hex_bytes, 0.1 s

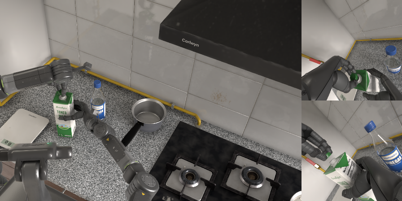R -271 1181 1077, -98 17 12, 12 0 99, 81, tips 15 1 125, 21 102 126, 4 93 125, -12 93 122, -28 103 103. L -275 1068 1083, 0 100 0, 45 0 -89, 18, tips 15 -28 124, 24 -61 125, 6 -62 125, -10 -42 56, -22 -42 51. Camera 1330, 6 71 70, 100 -8 0

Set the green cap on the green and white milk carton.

80080080080080080035180180D8008008008008007EB8008007EA800800800800800800800800800800F5D800800800800800800800800800800800800800800800
